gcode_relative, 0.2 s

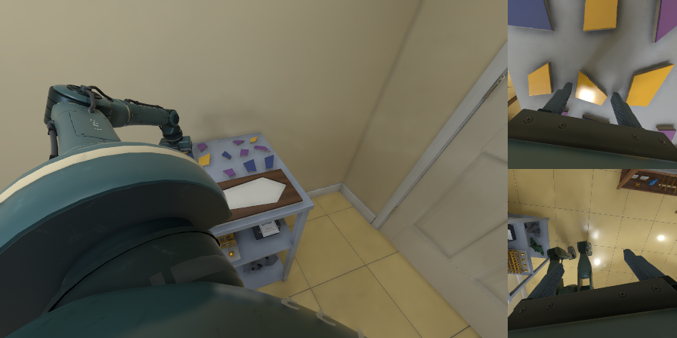R 320 -266 296, 0 0 -100, 0 -100 0, 110. L 219 731 22, 0 0 -100, 88 -48 0, 72. Base. Head 52 40. Camera 82 67 502, 48 60 -64, 78 -62 0

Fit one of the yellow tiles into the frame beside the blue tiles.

T2 G91 G1 X0.1 Y0.4 Z-1.2
